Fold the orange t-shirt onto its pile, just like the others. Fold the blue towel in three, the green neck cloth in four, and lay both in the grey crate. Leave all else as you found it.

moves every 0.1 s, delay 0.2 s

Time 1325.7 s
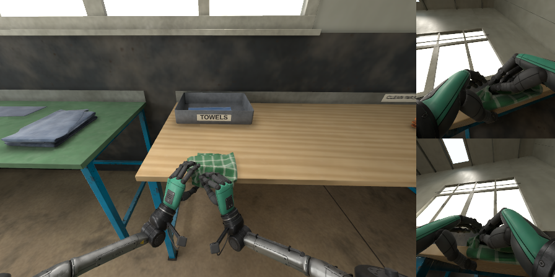C532 R497604354433490574521402506000t515539625i521549625m506548626r487547622l472550610e574591269 L490610358560513579500599483079t515501624i521406625m504406625r487405622l472404607e410587265 E500520

hold
R500499500500501499500 L495500494500498501500t500498500i500502500m500502500l500501500
Re503497503 L491500489500497501500t500493500i500507500m500507500r500506500l501506502
R500499500500500499500 L488499486500497501500t500488500i500512500m500512500r500511500l501509502
R500499500500500498500 L487499485500496500500t500488500i500512500m500512500r500511500l500511502
L487500485500496500500t500489500i500512500m500512500r500511500l500513501
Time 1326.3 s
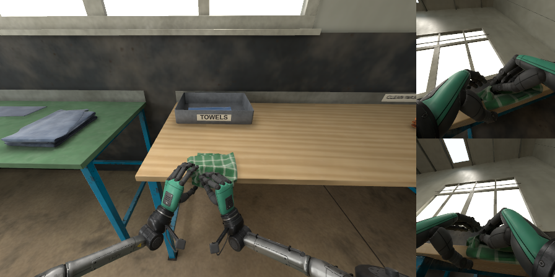C532 R497604354434491574520402506000t515539625i521549625m506548626r487547622l472550610e575591269 L488610356558514580499599483074t515498624i521409625m504409625r488407622l472407607e408587263 E500520

R501500499500501498500 L487499486500496501500t500490500i500512500m500512500r500512500l500512500
L488499488499495501500t500490500i500505500m500510500r500512500l500510500
R500499499500501498500 L489498491499494501500t500492500i500505500m500504500r500505500l500504500
L490495494496494502500t500497500m500502500r500504500l500502500
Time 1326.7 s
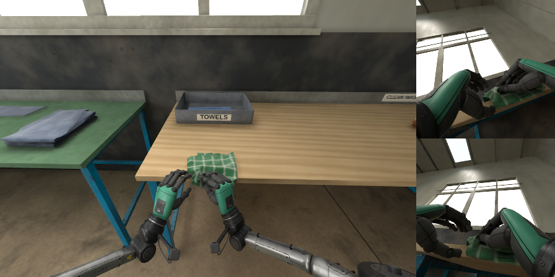C532 R497604354434493575517402506000t515539625i521549625m506548626r487547622l472550610e576590270 L481609349552515584499598482039t515482624i521427625m504427625r488425622l473425609e400586256 E500520

R501500499500500498500 L490491496493493502500i500502500
R501500499500500498500 L491486496492493503500t501491498i500505499m500504500
R500499498500501497500 L491481496492493503500t500497499i500502500m500501500
R500499498500501497500 L492477497492492503500t500501500i500499500m500499500
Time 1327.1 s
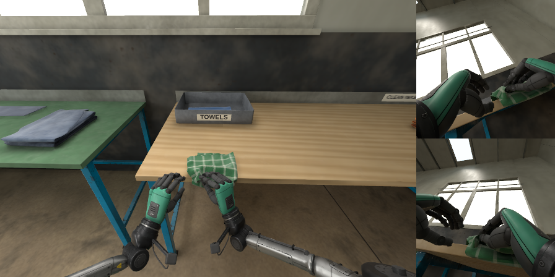C532 R497604354434495575515401506000t515539625i521549625m506548626r487547622l472550610e578589269 L476607347543523587498597475031t515477624i521430625m504431625r488430622l473428609e395584251 E500520

R501500499500501498500 L493476497491492503500
R501499499500501498500 L495477498491492503500
R501499498500501497500 L497479499491492503500
L499483501490493502500e496492504
